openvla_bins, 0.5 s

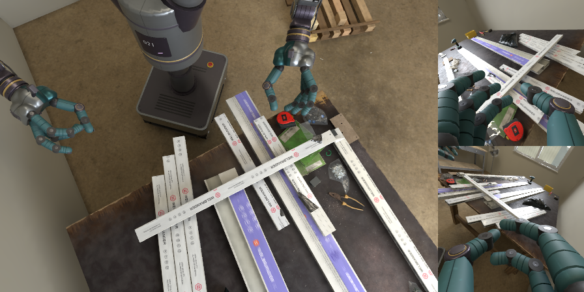R -521 -40 922, 75 62 23, -43 72 -55, 80, tips 0 -44 232, 37 -13 213, 0 65 235, -37 -35 188. L 257 -159 974, -14 97 20, -92 -20 34, 52, tips 0 40 233, 37 -78 235, 0 -40 237, -37 -7 231. Camera 1175, 0 -26 -97

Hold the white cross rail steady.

128 138 168 128 128 128 102 128 128 128 128 128 128 128 128 128 128 127 122 128 138 168 128 128 128 60 128 128 128 128 128 128 128 130 126 128 144 118
